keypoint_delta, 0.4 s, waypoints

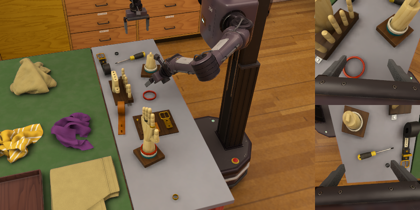R -109 1072 1821, 0 100 0, -96 0 -27, 110. L -7 1211 1536, -41 78 46, 75 0 66, 99. Camera 1295, 0 67 74, 100 -1 0

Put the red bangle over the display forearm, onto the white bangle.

R500500501 L472530470503501498501501500
